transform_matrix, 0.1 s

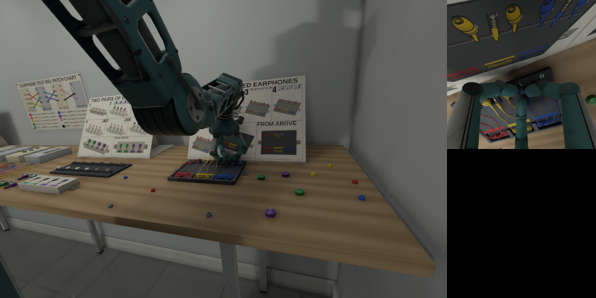R 336 440 19, 0 0 -100, 10 -100 0, 16, tips 0 -17 137, 14 8 136, -14 8 136. Base. Camera 195 -172 255, 20 93 -30, 97 -24 -10
matrix: 0.995 0.096 -0.001 0.336 0.096 -0.995 -0.002 0.440 -0.001 0.002 -1.000 0.019; gripper: 0.016; thumb: 0.000 -0.017 0.137; index: 0.014 0.008 0.136; middle: -0.014 0.008 0.136
base: 0.000 0.000 0.000

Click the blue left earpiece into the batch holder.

matrix: 0.995 0.096 0.002 0.336 0.096 -0.995 0.001 0.440 0.002 -0.001 -1.000 0.011; gripper: 0.019; index: 0.016 0.009 0.136; middle: -0.016 0.009 0.136
